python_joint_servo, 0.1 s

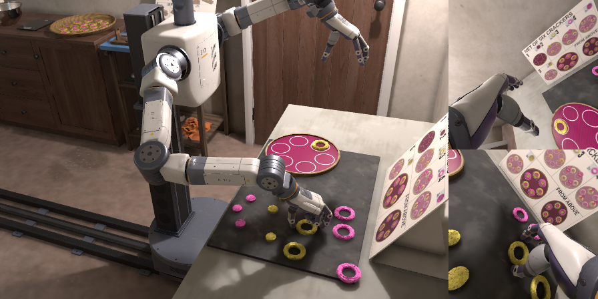R joints 38 61 -36 83 77 -58 -17, 598 -419 29, 0 0 -100, 91 42 0, 64, tips 15 7 125, 24 87 125, 6 87 125, -10 40 66, -22 39 60. L joints 113 14 -85 82 76 -90 68, 599 -16 356, 0 0 -100, -100 0 0, 96, tips 15 12 123, 21 -106 124, 4 -106 125, -13 -107 122, -28 -104 102. Torso joints 642. Base. Camera 781 -1352 894, -35 76 -54, 92 38 -6
right.servo_j([0.667, 1.059, -0.620, 1.450, 1.350, -1.011, -0.302])
right.gripper.move(0.064)
right.move_thumb(0.015, 0.007, 0.125)
right.move_index(0.024, 0.087, 0.125)
right.move_middle(0.006, 0.087, 0.125)
right.move_ring(-0.010, 0.040, 0.066)
right.move_little(-0.022, 0.039, 0.060)
left.servo_j([1.964, 0.243, -1.481, 1.432, 1.324, -1.565, 1.179])
left.gripper.move(0.096)
left.move_thumb(0.015, 0.012, 0.123)
left.move_index(0.021, -0.106, 0.124)
left.move_middle(0.004, -0.106, 0.125)
left.move_ring(-0.013, -0.107, 0.122)
left.move_little(-0.028, -0.104, 0.102)
torso.move(0.642)
base.move(0.000, 0.000, 0.000)

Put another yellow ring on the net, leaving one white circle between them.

right.servo_j([0.658, 1.057, -0.622, 1.449, 1.344, -0.995, -0.315])
right.gripper.move(0.057)
right.move_thumb(0.015, 0.012, 0.125)
right.move_index(0.024, 0.081, 0.125)
right.move_middle(0.006, 0.081, 0.125)
right.move_little(-0.021, 0.039, 0.060)
